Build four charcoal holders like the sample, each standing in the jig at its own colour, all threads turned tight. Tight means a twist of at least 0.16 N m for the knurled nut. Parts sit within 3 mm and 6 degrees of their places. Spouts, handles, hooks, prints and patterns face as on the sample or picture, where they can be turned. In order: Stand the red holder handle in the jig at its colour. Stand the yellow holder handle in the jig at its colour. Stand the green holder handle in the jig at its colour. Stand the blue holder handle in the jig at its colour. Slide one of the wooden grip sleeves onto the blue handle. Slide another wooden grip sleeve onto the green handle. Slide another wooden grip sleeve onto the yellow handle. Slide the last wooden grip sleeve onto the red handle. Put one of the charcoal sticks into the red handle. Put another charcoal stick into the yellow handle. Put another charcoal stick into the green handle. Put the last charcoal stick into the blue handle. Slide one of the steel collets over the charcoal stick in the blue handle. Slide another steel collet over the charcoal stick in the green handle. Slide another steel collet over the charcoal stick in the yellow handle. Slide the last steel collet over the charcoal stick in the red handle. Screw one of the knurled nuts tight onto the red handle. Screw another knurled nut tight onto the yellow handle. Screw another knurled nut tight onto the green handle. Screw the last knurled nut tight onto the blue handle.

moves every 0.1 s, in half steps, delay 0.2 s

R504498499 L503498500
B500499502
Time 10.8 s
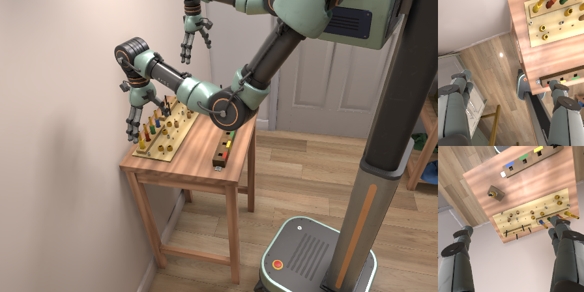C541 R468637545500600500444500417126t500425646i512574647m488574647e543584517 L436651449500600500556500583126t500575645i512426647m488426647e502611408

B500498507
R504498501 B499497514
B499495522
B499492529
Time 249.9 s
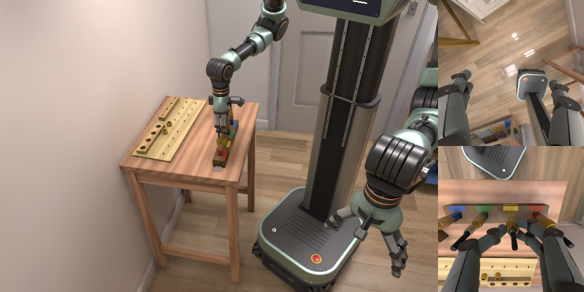C541 R490689491499600497472497404011t500485645i512515646m488512646e541618553 L564654341500600500427500568126t500575645i512426647m488426647e614613400

R503498500500616500500
R503498500500616500500
R501498499500614500500
R501498499500612500500
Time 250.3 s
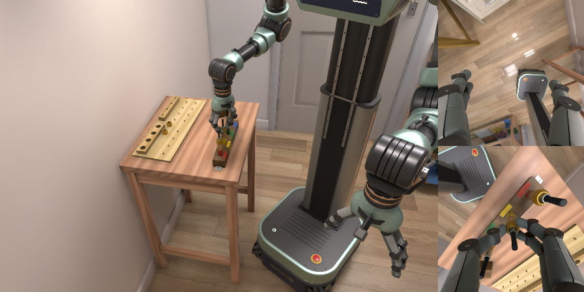C541 R491689491497600499409497458011t500485645i512515646m488512646e543618552 L564654341500600500427500568126t500575645i512426647m488426647e614613400

R501498499500614500500
R501498499500616500500
R500498500500614500500
R500500500500616500500
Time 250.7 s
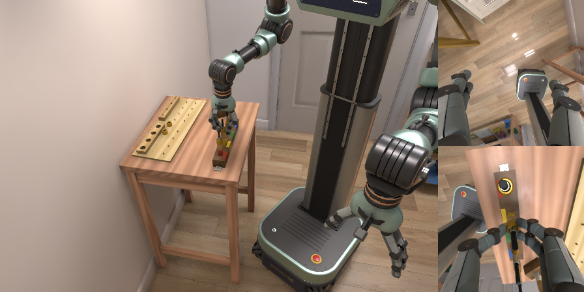C541 R491689490497600502409497540011t500485645i512515646m488512646e544619549 L564654341500600500427500568126t500575645i512426647m488426647e614613400

R500500500500616500500
R499498499500614500500
R497498500500610500500
R499498501500598500500
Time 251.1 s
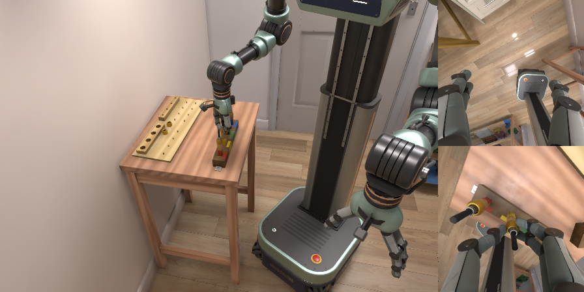C541 R491689490499600503471497596011t500485645i512515646m488512646e543620548 L564654341500600500427500568126t500575645i512426647m488426647e614613400

R500498503500578500500
R501498501500544500500t500526486i500477489m500481491
Rt500520490i500481492m500485494
Rm500486494
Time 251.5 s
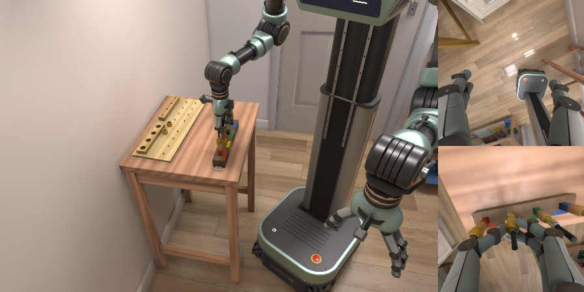C541 R490689490502600503541496591011t500485645i512515646m488512646e541620548 L563654341500600500427500568126t500575645i512426647m488426647e614613400

hold
Rt500515493i500486494m500489495
R501498501500496500500t500505498i500495499m500496499
R501498501500490500500t500499500i500501500m500501500
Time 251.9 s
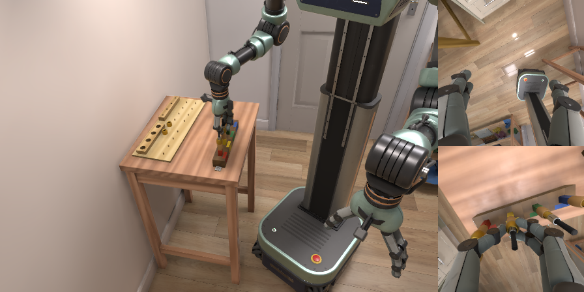C541 R490689489502600503547496588012t500485645i512515646m488513646e541620548 L564654341500600500427500568126t500575645i512426647m488426647e614613400

R501498501500482500500t500499500i500502500m500502500
R501498501500472500500t500498500i500503500m500503500
R501498501500454500500t500497500i500503500m500503500
R501498501499434501500i500503500
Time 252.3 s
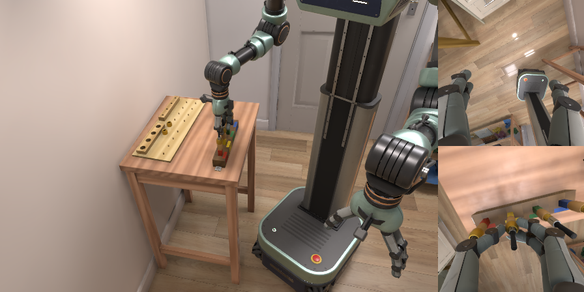C541 R491689489502600503538496592017t500482645i512517647m488515647e541620548 L564654341500600500427500568126t500575645i512426647m488426647e614613400

R503498503499410501500i500501500m500503500
R503498506500394500500m500503500
R503498506500388500500t500499500
R501498504500384500500
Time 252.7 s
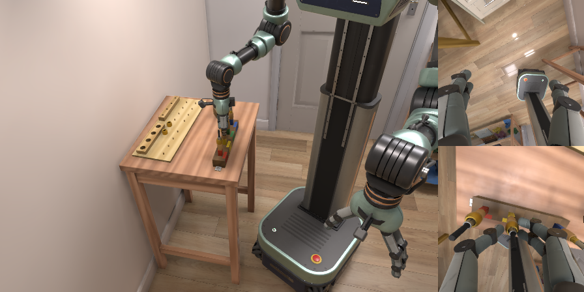C541 R491689490500600503483497598023t500480645i512520647m488518647e542620548 L564654341500600500427500568126t500575645i512426647m488426647e614613400

R500498503500384500500i500501500
R500500503500386500500
R501500504500386500500
R501498504499386501500
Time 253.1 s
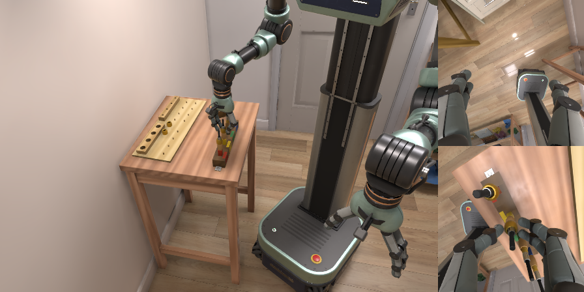C541 R491689490497600502414496551024t500479645i512520647m488520647e543620549 L564654341500600500427500568126t500575645i512426647m488426647e614613400

R500498503499382501500
R500498503500384500500
R499498501500384500500
R499498501500386500500
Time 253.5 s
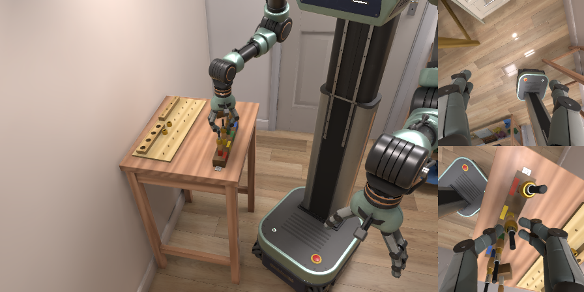C541 R491689491496600499405496468025t500479645i512521647m488520647e544619551 L564654341500600500427500568126t500575645i512426647m488426647e614613400

R499500501500386500500
R500500500500384500500
R500498500500384500500
R499498501500384500500
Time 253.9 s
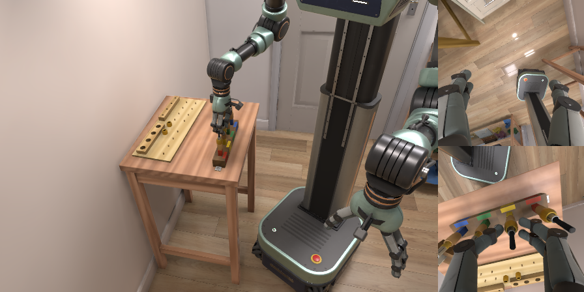C541 R490689490498600497463496407025t500479645i512521647m488520647e541618553 L563654341500600500427500568126t500575645i512426647m488426647e614613400

R499498501500384500500
R500498500500384500500
R501500499500384500500
R501500499500384500500
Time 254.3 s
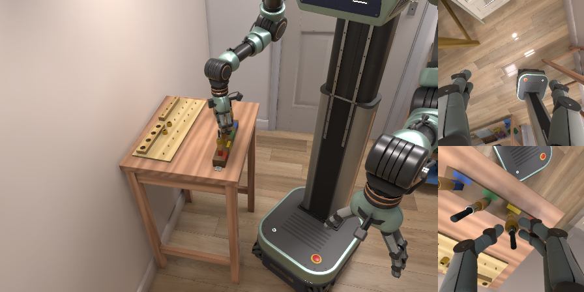C541 R490689490502600497546496411025t500479645i512521647m488520647e539618553 L563654341500600500427500568126t500575645i512426647m488426647e614613400

R501498499500384500500
R503498500499384501500
R503498500499386501500
R503498500500386500500
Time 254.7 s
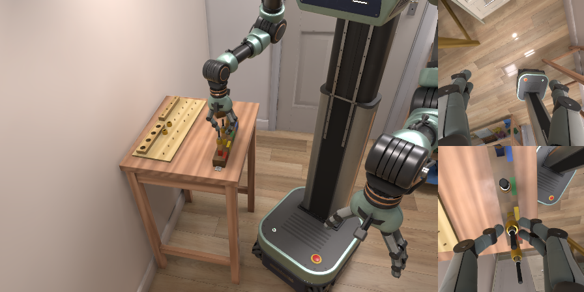C541 R490689490504600499597496477025t500479645i512521647m488520647e538619551 L563654341500600500427500568126t500575645i512426647m488426647e614613400

R503498500500402500500
R501500501500422500500
R501500501500454500500
R501498501
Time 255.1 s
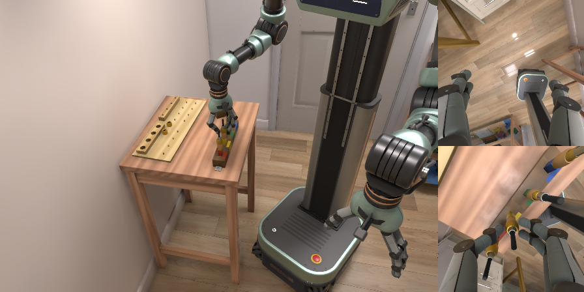C541 R490689490503600502585496552025t500479645i512521647m488520647e539620549 L564654341500600500427500568126t500575645i512426647m488426647e614613400

hold
hold
R501500501500506500500t500504500i500496500m500496500
R500500500500514500500t500505500i500495500m500495500
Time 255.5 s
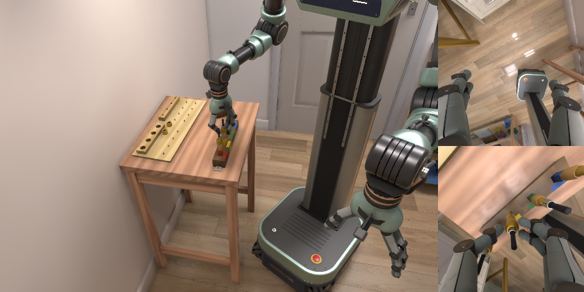C541 R490689490503600502578496563025t500479645i512521647m488520647e540620548 L564654341500600500427500568126t500575645i512426647m488426647e614613400

R500500500500524500500i500495500m500495500
R500500503500534500500t500505500i500495500m500495500
R500500503500554500500t500499500i500500499m500495500
R500500503500574500500t500499500m500498500
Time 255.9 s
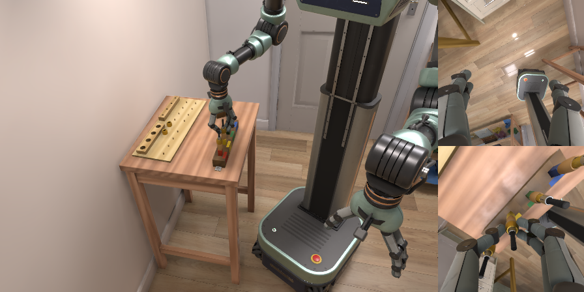C541 R490689489503600502584496555017t500483645i512517647m488516647e539620548 L564654341500600500427500568126t500575645i512426647m488426647e614613400

R500500503500590500500t500512495i500490496m500492496
R499498504500606500500t500524489i500482494m500485493
R499498504500614500500t500523489i500482494m500484493
R501498504500616500500t500523489i500481493m500484493
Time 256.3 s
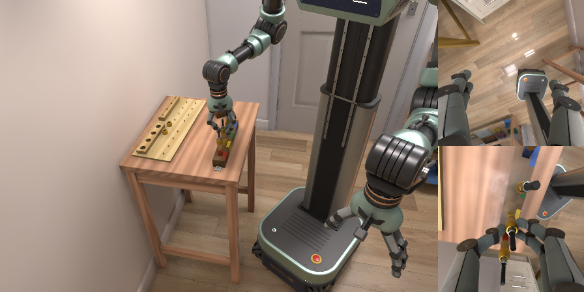C541 R490689490504600500600496496013t500484645i512516646m488513646e539619550 L564654341500600500427500568126t500575645i512426647m488426647e614613400

R503498503500612500500t500525487i500478491m500481491
R503498503500614500500t500527485i500476490m500479490
R503498503500614500500t500528484i500475489m500478489
R503498503500614500500
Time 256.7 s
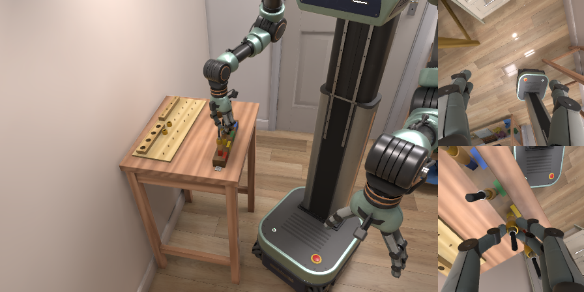C541 R490689490503600497563496422011t500486645i512516646m488513646e539618552 L563654341500600500427500568126t500575645i512426647m488426647e614613400

R503498503500614500500
R504498501500614500500
R504498501500614500500
R504498501500612500500
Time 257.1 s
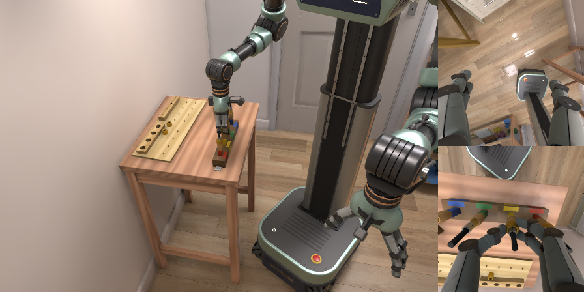C541 R490689491500600496492496400011t500486645i512515646m488512646e540618553 L564654341500600500427500568126t500575645i512426647m488426647e614613400

R504498501500614500500
R503498500500616500500
R503498500500614500500
R503498500500616500500
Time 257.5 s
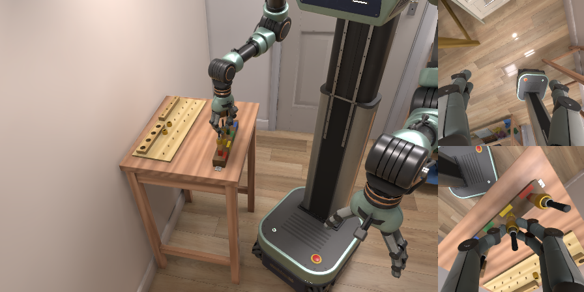C541 R491689490497600498415496448011t500486645i512515646m488512646e543618552 L564654341500600500427500568126t500575645i512426647m488426647e614613400

R503500497500614500500
R501500499500612500500
R501498499500614500500
R501498499500616500500
